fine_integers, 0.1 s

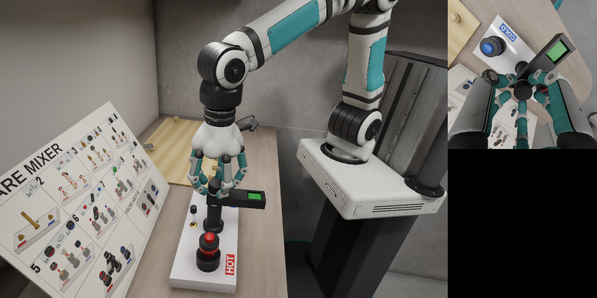R 501 196 158, 0 0 -100, 39 92 0, 44, tips 0 -30 147, 28 -9 146, 18 24 147, -18 24 146, -28 -9 146. Base. Camera 577 654 501, -17 -86 -48, -99 15 7
50063,19649,15772,-6253,-30761,26,4387,0,-2959,14689,2834,-891,14621,1763,2449,14659,-1764,2431,14638,-2841,-942,14633,0,0,0

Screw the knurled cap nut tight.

50120,19631,15764,829,-31446,-21,4377,0,-2955,14693,2834,-878,14572,1761,2435,14663,-1749,2401,14628,-2905,-952,14650,-2,-14,0
